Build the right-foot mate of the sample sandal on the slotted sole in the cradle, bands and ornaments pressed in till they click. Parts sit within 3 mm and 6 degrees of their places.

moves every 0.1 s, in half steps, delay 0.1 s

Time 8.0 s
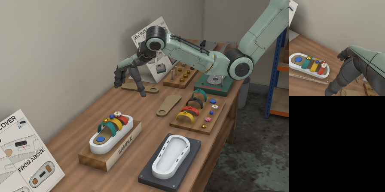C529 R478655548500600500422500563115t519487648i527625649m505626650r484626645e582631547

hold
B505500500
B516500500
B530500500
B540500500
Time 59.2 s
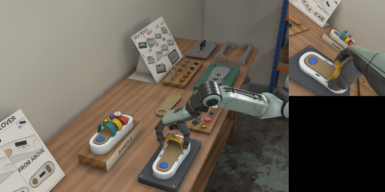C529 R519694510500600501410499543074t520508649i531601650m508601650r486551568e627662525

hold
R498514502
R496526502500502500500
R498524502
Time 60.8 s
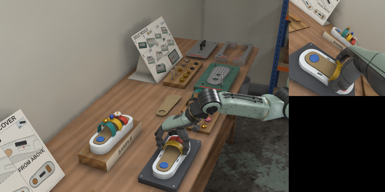C529 R518701510498600500410499544074t520507648i531600649m508600649r486551568e628662525

R502512500
R502502500
R502500500
hold
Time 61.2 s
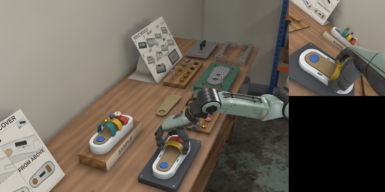C529 R518700510499600500410499544074t520507648i531600649m508601649r486551568e628662525

hold
R502500502t500508500i500496500m500496499
Rt500499500i500499500m500499500
R500500500i499500500m500501500
R500498500t500499500i500501500
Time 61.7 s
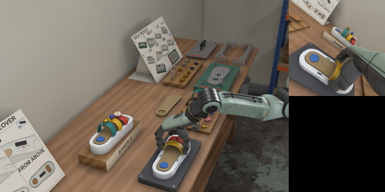C529 R519700510499600500410499544077t520506648i531601650m508602650r486551568e628662525

R500496500t500499500i500501500m500501500
R500492500i500501500m500501500
R502472504t500495500i500505500m500505500r500500501
R504452510t500493500i500509500m500508500r500498505
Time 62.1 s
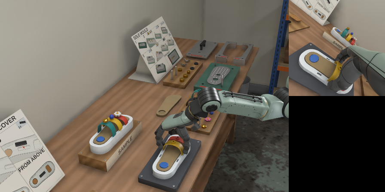C529 R519697510499600500410499544081t520504648i531604650m508604650r486551568e628662525

R511440532i500509500m500509500r500499506
R519440556t499498500r500499507
R528458577r500499506
R532482591r500499505
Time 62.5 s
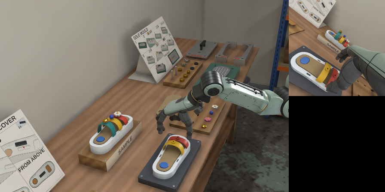C529 R523686521499600500410499544095t519499648i531612650m508613650r486549576e630663529

R536498599r500499503
R536504601
R534506599r500500501
R534506597
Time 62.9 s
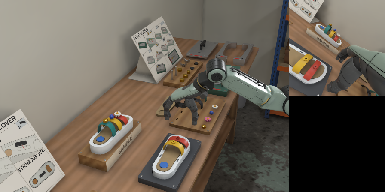C529 R530686544499600500410499543095t519499648i531613650m508613650r486548579e637666536

R534504597
R536504599
R536506599
R536506599
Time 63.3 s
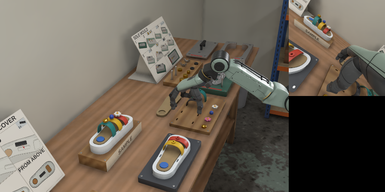C529 R538687565499600500410499543095t519499648i531613650m508613650r486549580e644668542

R534504599500498500500
R534506597
R534506597
R536504597
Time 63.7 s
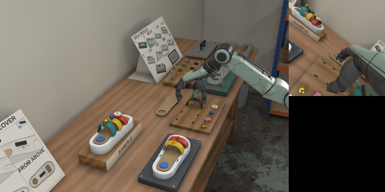C529 R546688587499600499409500542095t519499648i531613650m508613650r486549580e646668546

R536504599
R534506599502500498500
R532506595
R530508587
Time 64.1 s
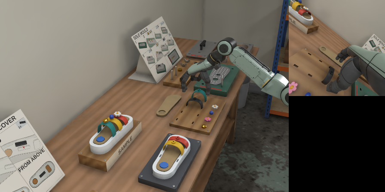C529 R554689609500600499409500542095t519499648i531613650m508613650r486549580e645667553

R526512569
R517514548
R508510522
R502504506
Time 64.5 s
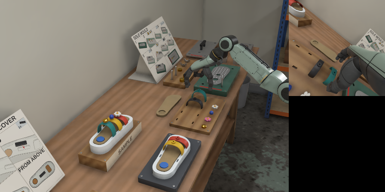C529 R558692620500600499409500542095t519499648i531613650m508613650r486549580e645666557

hold
hold
R504520500t500504500i500497500m500498500
R506542502t500507500i500494500m500495500
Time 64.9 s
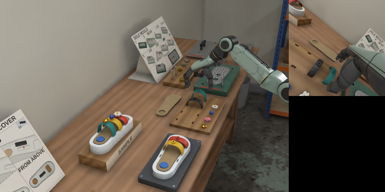C529 R558694621500600500409500542094t519500648i531612650m508613650r486549580e646666557

R506554502t500507500i500493500m500495500
R502556502t500507500i500493500m500495500
R500548502t500506500i500494500m500495500
R500534500t500506500i500494500m500495500
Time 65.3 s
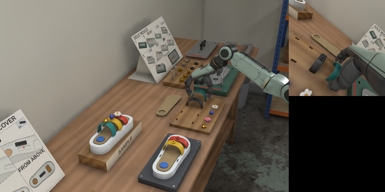C529 R558705621500600500409500542077t519509648i531603650m508606650r486549580e648667555

R502518500t500505500i500494500m500495500
Rt500505500i500494500m500495500
Rt500500501i500499500m500495500
Rm500495500
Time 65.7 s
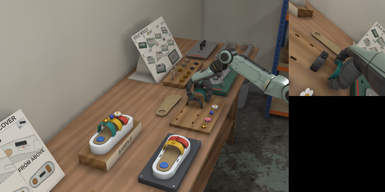C529 R559707621500600500409500542070t519511648i531600650m508601650r486549580e649667554

Rt500505500i500498500m500499500
Rt501512499i500494500m500497499r500500497
Rt501518499i499492500m500495499
Rt501517499i499491500m500493499r500500496
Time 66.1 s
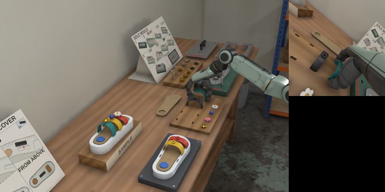C529 R559707621500600500409500542069t519512649i531600650m508600649r486549577e649667554

R498498500t501517499r500500497
R498490500r500500497
R500478500r500500497
R500462498r500501497
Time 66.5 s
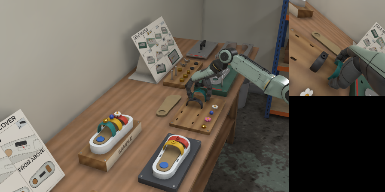C529 R559705621500600500409500542068t519513649i531600650m508600649r486549573e648667554

R498450494
R491438476r500501497
R483434454
R472452431r500501497
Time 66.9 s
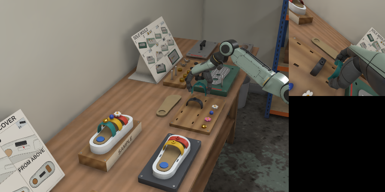C529 R557692616500600500409499542068t519513649i531600650m508600649r486550570e647667554

R466474413
R464486403
R464492403
R464494405
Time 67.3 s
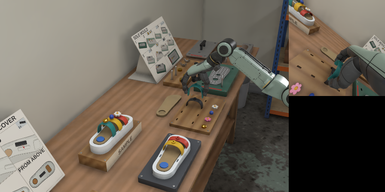C529 R549688595500600501410500543068t519513649i531600650m508600649r486551568e646668548

R466492405
R466492403
R464494403
R464494405
